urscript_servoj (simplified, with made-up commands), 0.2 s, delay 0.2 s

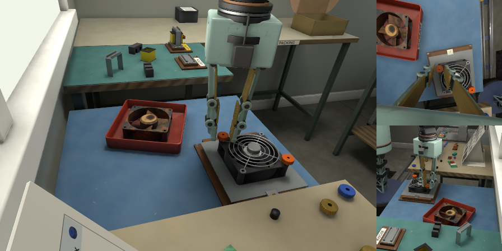R joints -45 62 80 0 37 63, 680 647 92, 0 0 -100, -31 -95 0, 33. Torso joints 162. Camera 266 866 413, 78 -25 -57, -27 -96 6
servoj([-0.7837, 1.0846, 1.4046, -0.0047, 0.6510, 1.0980])
rq_move(207)
set_torso([0.162])

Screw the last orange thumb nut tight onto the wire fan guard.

servoj([-0.7832, 1.0842, 1.4062, -0.0023, 0.6484, 0.4336])
